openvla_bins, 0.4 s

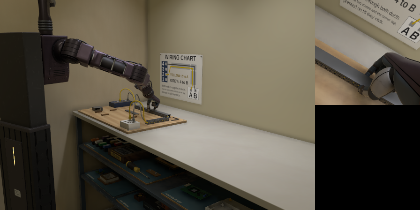R -36 27 1907, -16 91 39, 81 -10 57, 11, tips 12 24 104, 12 56 105, 6 37 53, -9 36 47, -18 35 43. Base. Camera 1287, 0 -98 -20

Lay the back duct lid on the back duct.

128 128 128 128 128 127 0 127 125 129 127 131 129 128 128 128 128 128 128 128 128 128 128 128 128
